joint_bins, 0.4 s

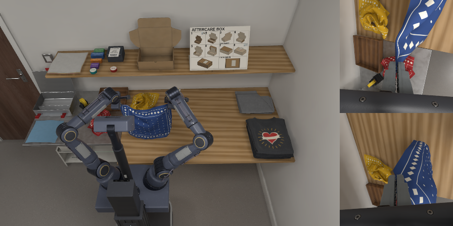R joints 79 24 123 89 -49 91 -56, 418 -254 1255, 47 8 -88, -88 5 -46, 2. L joints -31 6 14 86 -35 81 133, 421 86 1256, 48 0 -88, -88 1 -48, 2. Torso joints 517. Base. Camera -703 -291 2449, 66 3 -75, 1 -100 -3

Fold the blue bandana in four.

128 128 128 128 128 128 128 8 128 128 128 128 128 128 128 3 128 128 128 128
